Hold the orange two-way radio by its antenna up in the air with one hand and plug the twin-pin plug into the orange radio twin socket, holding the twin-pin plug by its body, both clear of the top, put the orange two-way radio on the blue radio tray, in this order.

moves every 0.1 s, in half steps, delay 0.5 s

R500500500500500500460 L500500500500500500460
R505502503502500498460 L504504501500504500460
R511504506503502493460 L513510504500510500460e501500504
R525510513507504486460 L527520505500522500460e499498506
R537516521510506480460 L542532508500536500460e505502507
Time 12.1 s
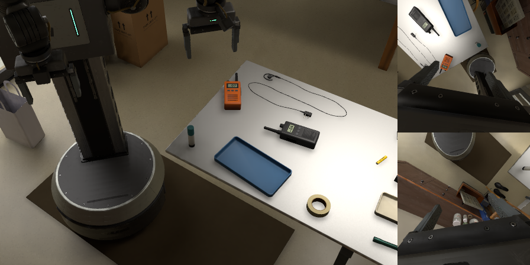C549 R400690449500600500598500520110e342603485 L501679477500600500402500480110e498609540

R551522529515508473460 L559544511500548500463
R564524534518510466461 L574554512500558500500
R575526538521510461500 L582560512500564500500e537536503
R575528540522510459500 L582562514500566498500e537538501
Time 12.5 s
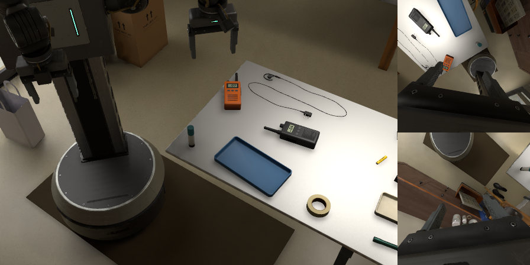C549 R402690450503600501598497519080e341603484 L502680477500600500401500484086e498609541

R575526540522510459500 L582562514500566498500
R574526543522512459500 L583560516500566498500
R573524541522512459500 L580560515500566500500
R573524541522512457500 L583562516500566500500
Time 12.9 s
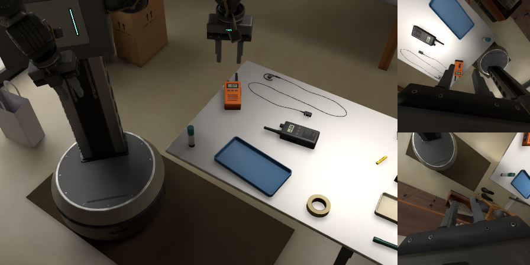C549 R412695456522597510596477512023e336607475 L514689479499600500402499518042e501611542

R575522538522512457500 L584562514500566498500
R573522539522512457500 L584562514500566498500
R573522539522510459500 L582562514500568498500
R571522539522510459500e524598457 L582562514498568500500
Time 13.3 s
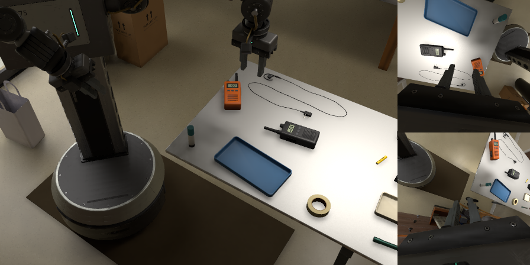C549 R427700463548585521587451500020e332618461 L530701482500600500419500559042e508618541

R571522537522512459500e530604464 L582560514498566500500
R571522537522512457500 L585562516500568498500
R564520534519510462500 L582562514500568498500
R554518528516510466500 L582562512500566498500
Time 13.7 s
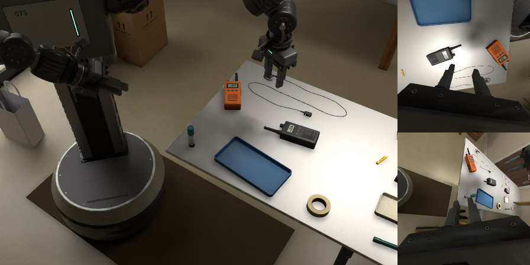C549 R441704471571565528570430485020e332633450 L547713485500600501453499588042e512624538

R541512522513508475500 L576560514498562498500
R528510517511506482500 L570562513498556498500
R516504509504502489500 L555558510498544498500
L540554506500532500500
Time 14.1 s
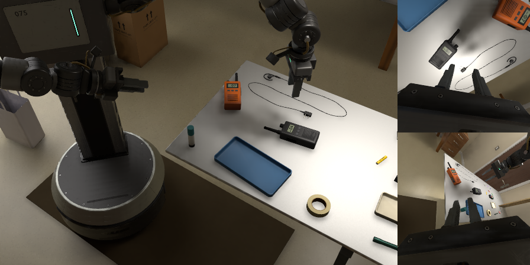C549 R455708478587539530548417470020e338653443 L563725488500600500496500600042e516632531

R500500500500500498500 L523542502500520500500
L508528500
L500516500
hold
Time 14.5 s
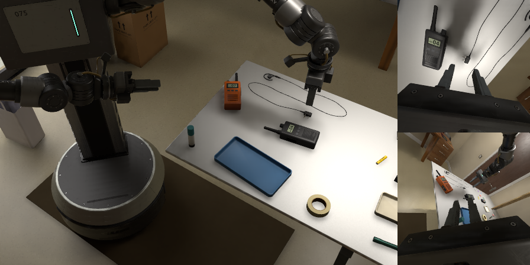C549 R463711482593523528533414461020e343670441 L577737490500600500536500593042e520644524

hold
R500498500
hold
hold
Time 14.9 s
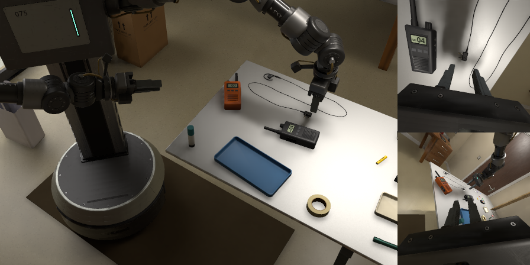C549 R463711482594522528532414461020e343673441 L582745491499600501547500588042e522653521

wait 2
L500500500
L500508500
L500518500
L500532500
L500540500
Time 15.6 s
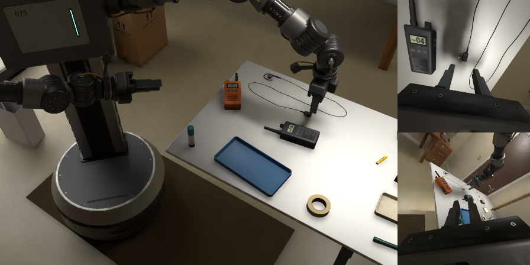C549 R463711482594522528532414461020e343673441 L582746491500600500547500589042e523654522

L498542500
L500534498
L500522500
L500512500
L498504500
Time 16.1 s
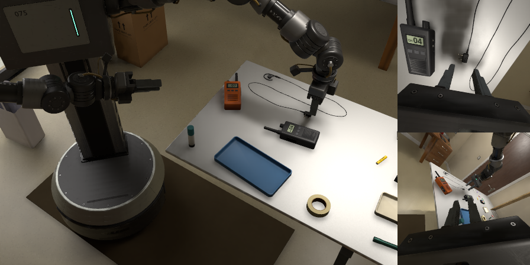C549 R463711482594522528532414461020e343673441 L582749491500600500547500588042e523656521

hold
hold
hold
hold
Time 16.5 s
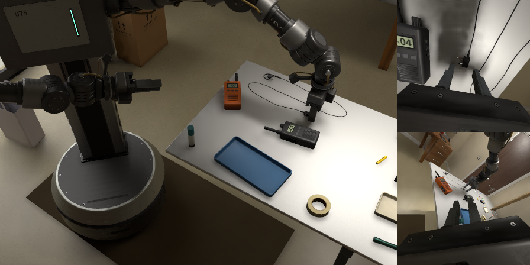C549 R463711482594522528532414461020e343673441 L582756491500600500547500589042e524660520

hold
hold
L500500500500500500460
L500500500500500500460
L500500500500500500463
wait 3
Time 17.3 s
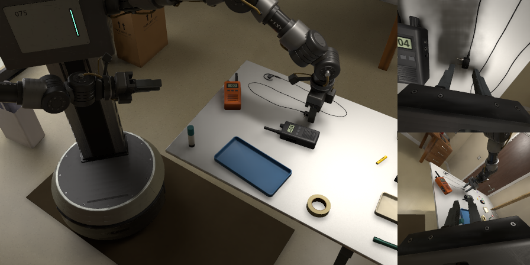C549 R463711482594522528532414461020e343673441 L582756491500600500547500589042e524661521

hold
hold
L498488500
L498474500500498500500
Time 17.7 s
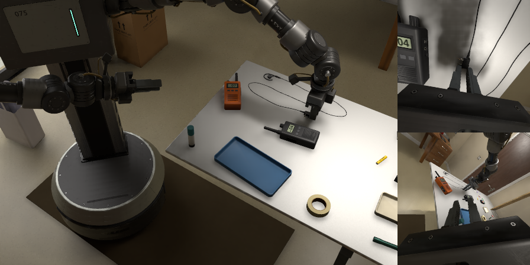C549 R463711482594522528532414461020e343673441 L582757491500600500547500589013e524661521

L492452500500494500500
L482438500500486500500
L463432499500470500500
L443434499500454500500
L428436498500442500500
L420438497502436500500e481428540
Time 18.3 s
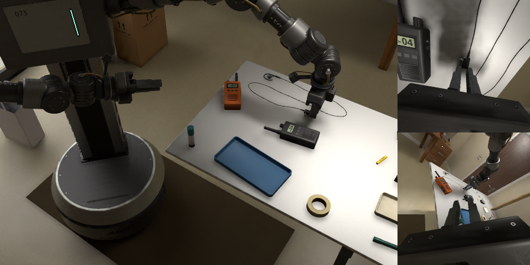C549 R463711482593522528532414461020e343673441 L582754491500600500546500589013e524659521

L418440496502432502500e481438540
L416442496500430502500e482444542
L416442496500430502500e485454546
L416442498502430502500
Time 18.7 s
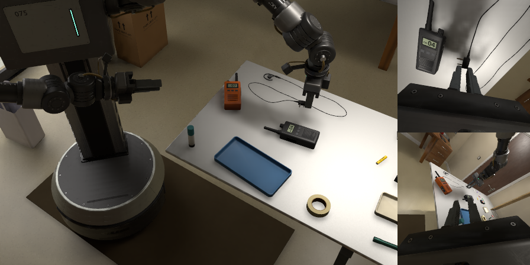C549 R463711482593522528532414461020e343673441 L574741490500600499525501597013e522647525

L412446497504432501500
L406454498508432500500
L398466502516434501500
L391476505525436503500
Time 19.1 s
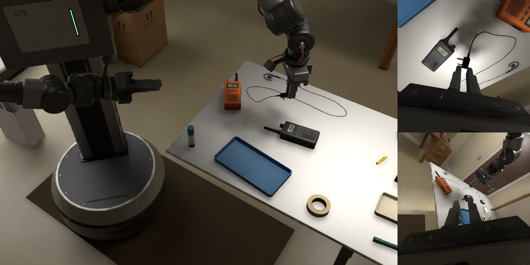C549 R463711482593522528532414461020e343673441 L558730490500600499480501598013e518635534

L385484506529436504500
L383488507531436504500
L381490507531436504500
L379490508531438504500
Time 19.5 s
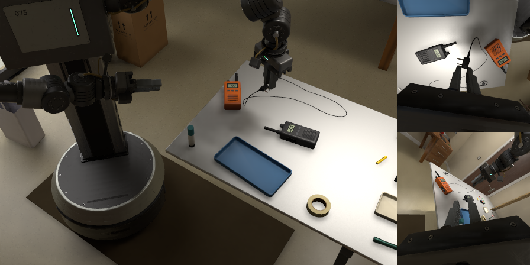C549 R463711482593522528532414461020e344673441 L541720490500600503439498579013e515627542

L379488506530438506500
R502500502 L376488504530438506500
R511502504 L382488503529438504500
R524506509 L391490503529444504500
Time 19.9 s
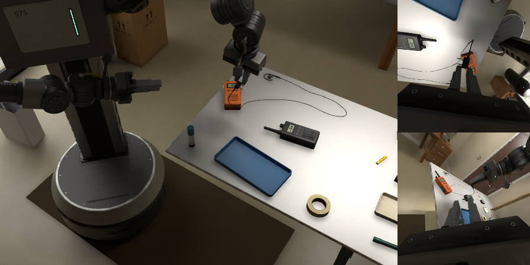C549 R463711482594522528532414461020e344673441 L519716491494598520412485545013e511623536

R542510514 L415492503521456504500
R553512518 L442494503515470505500
R554512518 L470498502507482505500
R550512517 L488500500
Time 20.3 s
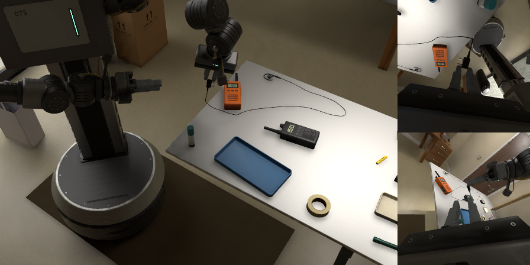C549 R463711482594522528532414461020e344673441 L496714492481592534402479503013e508623529

R541510512 L496500499500498500500
R533508510
R524506508
R520504506 L500500500
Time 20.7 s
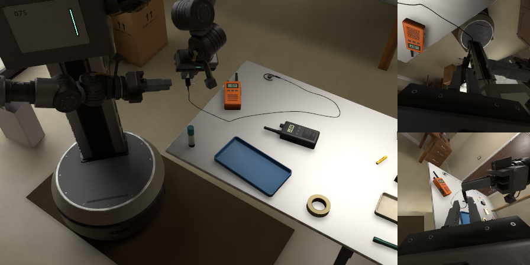C549 R472713485593522528532414461020e350675443 L481712493470587539406479474013e509625526

R513502506
R509502502
hold
hold
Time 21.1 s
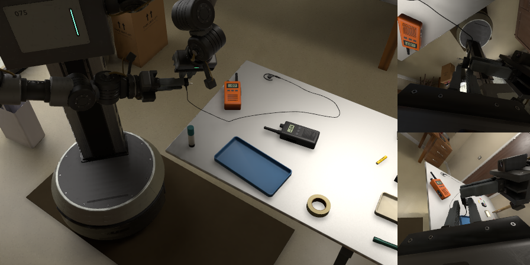C549 R480715487593522528532414461020e358678447 L480713493469586539406479472013e510626526

hold
hold
hold
R500500500500500500480
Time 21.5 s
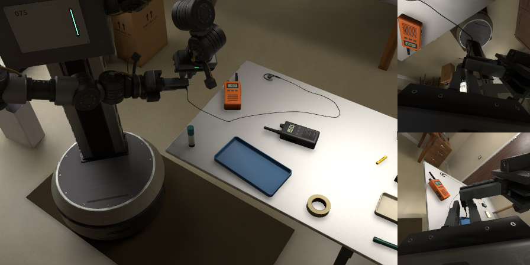C549 R482715488593522528532414461020e361679449 L481713493468586539406479472013e510626526

hold
hold
hold
hold
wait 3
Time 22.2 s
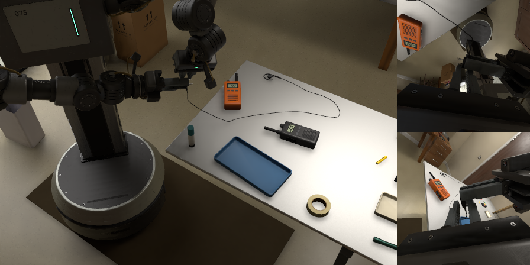C549 R482715488594522528532414461013e361679449 L480713493469586539406479472013e510626526

L500498500500500500513
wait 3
L500496498
L502488498
L506478499
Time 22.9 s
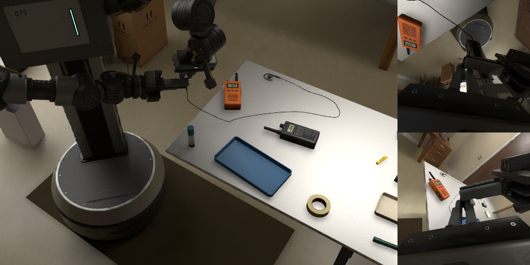C549 R482715488594522528532414461009e361679449 L480713493469586539406479472014e510626526

L512468500
L522468506495502497500
L534474518491506494500
L548494535486508491500
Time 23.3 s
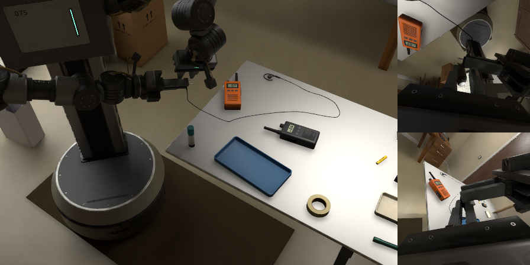C549 R482715488593522528532414461009e361679449 L481712493469586539406479472026e510626526

L559516553481510487500e519498578
R500500502502502502500 L566536566478512484500e527506597
R496498501509504502500 L570548574476514482500e525512605
R488498500517508505500e491500494 L570556574474514483500e526522611
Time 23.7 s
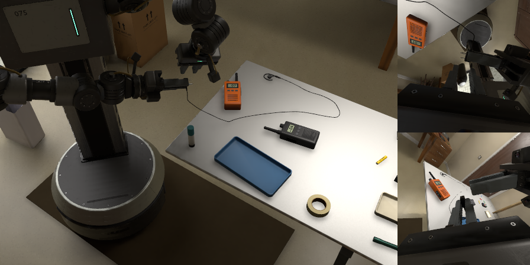C549 R482715488594522528532414461009e361679449 L484707493470588538406479473026e508622528

R479498498526512507500 L569560572475516485500e529538617
R475498499534516510500 L567562570475514485500e521540614
R471498500541520512500 L567566570475514487500e515548615
R469498500545522513500 L562570565475512487500e510552610
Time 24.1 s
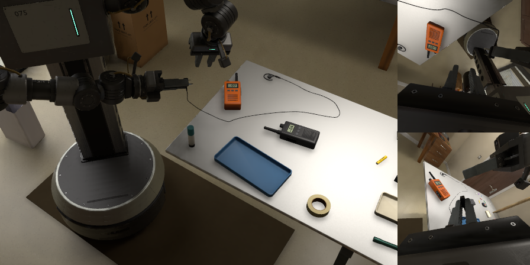C549 R482715488594522528532414460009e361679449 L496710503480594528403484482026e511622542

R467498498545524513500 L557570560477512488500
R467498498545524513500 L547564550482510489500
R467498496547524513500 L536558540486508491500
R469498498545522511500 L523544526491504494500
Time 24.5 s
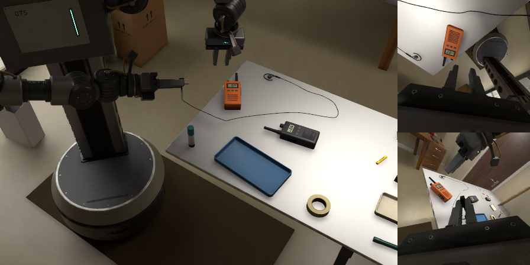C549 R478715488595522524532425442009e358680447 L509722517491599512401492493026e517628564

R471500498539520513500 L511530514
R478500500531516510500 L505516505
R484500499522512508500 L500508500500500498500
R492500500513506504500
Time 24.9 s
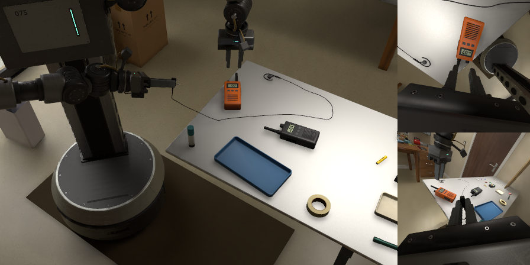C549 R472715487596524515526450417009e353683444 L519735528497600498400498502026e518638584

R496500499506502501500
hold
hold
L500500502
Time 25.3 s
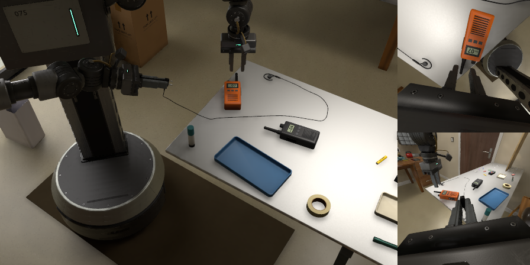C549 R467715487595528510517474405009e349685443 L522741531499600495400500503026e518641588

hold
hold
hold
L500506498500500500494
L500514498
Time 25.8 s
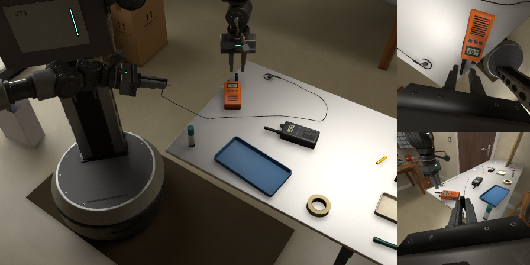C549 R466715487595529509516479404009e348685442 L522741531500600494400500503026e518641588

L500528498
L500536498
L500542498
L500538498
